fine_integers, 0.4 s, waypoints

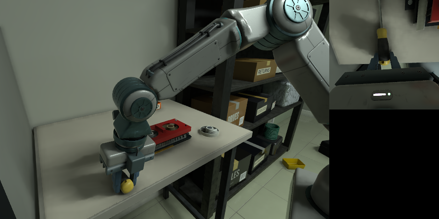R 507 360 17, 19 4 -98, -25 -96 -9, 31. Base. Camera 229 559 332, 58 -74 -35, -78 -62 0
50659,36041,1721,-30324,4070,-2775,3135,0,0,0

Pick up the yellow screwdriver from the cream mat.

50724,35989,1743,-30338,4069,-2682,4535,-9,0,0
